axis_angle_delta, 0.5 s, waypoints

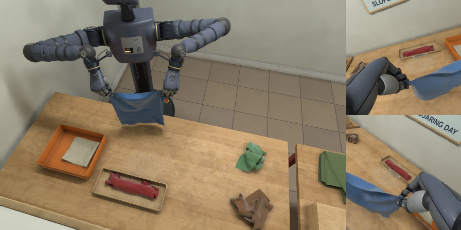R 476 -117 337, 2 30 -95, 100 -7 0, 0, tips 15 39 125, 17 53 126, 6 45 63, -10 43 56, -22 42 51. L 506 151 338, -3 -32 -95, -99 12 0, 0, tips 15 -44 125, 21 -53 126, 4 -49 126, -13 -47 121, -28 -48 110. Base. Camera 1196 131 1219, -53 5 -85, 11 99 -1

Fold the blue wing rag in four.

right position: -0.1 -0.5 0.0; rotation: -0.37 0.05 -0.93 1.3; thumb: 0.1 1.5 -0.6; index: 0.2 -1.5 -0.6; middle: 0.0 0.0 0.1; ring: 0.0 0.0 0.0; little: 0.0 0.0 0.0
left position: 0.1 0.5 0.0; rotation: 0.22 0.97 -0.05 0.5; thumb: 0.2 -1.8 -0.7; index: 0.0 1.2 -0.5; middle: 0.1 0.5 -0.3; ring: 0.0 0.0 0.0; little: 0.0 0.0 0.0
base: 0.0 0.0 0.0
